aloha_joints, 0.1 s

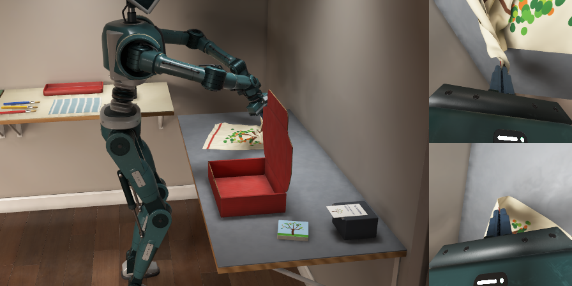R joints 79 29 -100 83 -125 59 -59, 598 -137 121, 47 1 -88, -72 -58 -38, 3. L joints 79 29 -100 81 55 -59 -60, 604 142 119, 47 1 -88, -72 58 -37, 2. Torso joints 458. Base. Camera 35 -2467 996, 13 92 -38, 99 -14 -1
[1.370, 0.503, -1.753, 1.419, 0.969, -1.032, -1.047, 0.02, 1.374, 0.512, -1.753, 1.449, -2.175, 1.032, -1.021, 0.02, 0.458, 0.000, 0.000, 0.000]

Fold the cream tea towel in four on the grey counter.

[1.288, 0.442, -1.794, 1.285, 0.872, -0.909, -1.010, 0.01, 1.281, 0.452, -1.780, 1.315, -2.279, 0.912, -0.989, 0.00, 0.458, 0.000, 0.000, 0.000]
